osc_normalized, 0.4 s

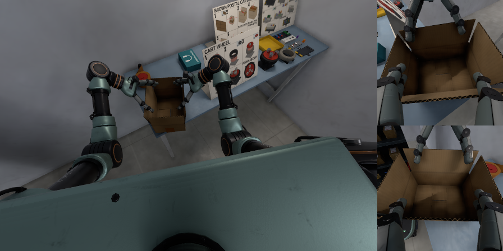R 544 -44 183, 8 73 -68, 100 -5 6, 126, tips 0 -75 145, 12 74 147, -12 74 147. L 558 85 184, -8 -73 -68, -96 23 -14, 126, tips 0 75 145, 12 -74 147, -12 -74 147. Base. Camera 115 -12 716, 42 -8 -90, -19 -98 0

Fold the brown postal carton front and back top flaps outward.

[-0.030, -0.277, -0.050, 0.000, 0.000, 0.000, -1.00, 0.000, 0.000, 0.000, 0.000, 0.000, 0.000, 0.000, 0.000, 0.000, 0.029, 0.276, -0.048, 0.000, 0.000, 0.000, -1.00, 0.000, 0.000, 0.000, 0.000, 0.000, 0.000, 0.000, 0.000, 0.000, 0.000, 0.000, 0.000]
